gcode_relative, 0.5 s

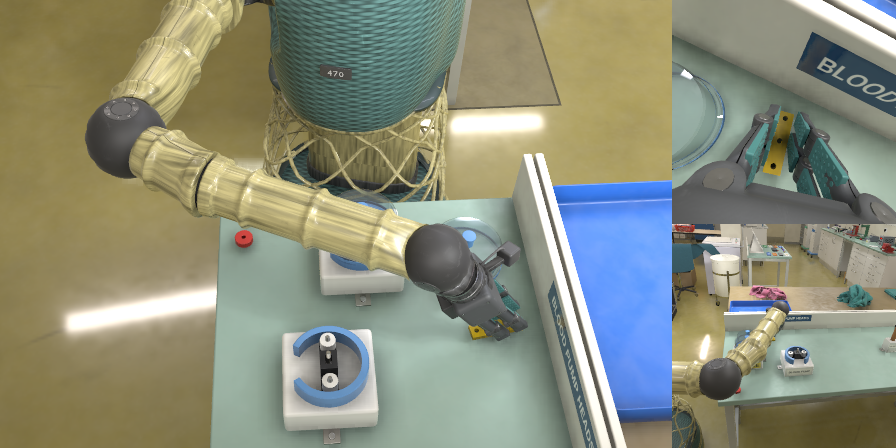R 654 355 30, -22 49 -84, 91 42 1, 21. Camera 1302 242 1065, -59 -13 -80, -21 98 0

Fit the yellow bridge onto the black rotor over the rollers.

G91 G1 X3.9 Y-5.6 Z33.5 A-0.5 B0.0 C-2.5 S0.2
